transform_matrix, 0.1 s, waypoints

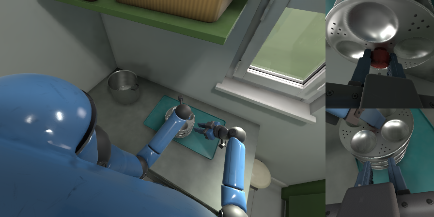R 526 66 160, 14 76 -64, 98 -18 0, 30. L 547 194 153, 43 19 -88, -41 91 -1, 33. Base. Camera 93 39 877, 50 31 -81, 53 -85 0
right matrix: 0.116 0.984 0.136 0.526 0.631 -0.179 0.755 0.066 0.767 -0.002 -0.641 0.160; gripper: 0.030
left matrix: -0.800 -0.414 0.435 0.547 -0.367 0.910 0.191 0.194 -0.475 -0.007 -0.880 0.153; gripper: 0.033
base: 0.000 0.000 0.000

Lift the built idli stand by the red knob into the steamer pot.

right matrix: 0.117 0.984 0.136 0.525 0.633 -0.179 0.753 0.067 0.765 -0.002 -0.644 0.160
left matrix: -0.805 -0.414 0.426 0.546 -0.369 0.910 0.188 0.199 -0.465 -0.006 -0.885 0.159; gripper: 0.000
base: -0.001 0.000 0.000
